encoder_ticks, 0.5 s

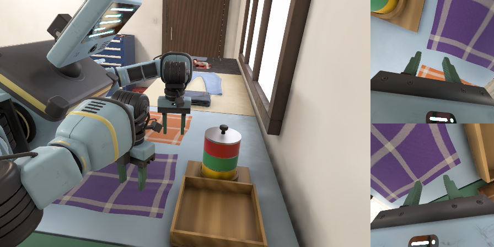R joints 132 46 -83 126 103 -97 8, 403 -174 86, -1 -1 -100, 96 -29 0, 51. L joints 137 33 -87 112 104 -94 1, 449 106 110, 2 -3 -100, -98 -18 -1, 50. Torso joints 316. Base. Camera 613 -674 498, -14 90 -41, 98 18 5
3545,2567,1105,3481,3219,939,2142,51,3604,2422,1063,3325,3231,979,2054,50,316,0,0,2048

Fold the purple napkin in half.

3506,2572,1104,3479,3179,945,1958,51,3556,2455,1048,3412,3194,992,1970,50,315,0,0,2048
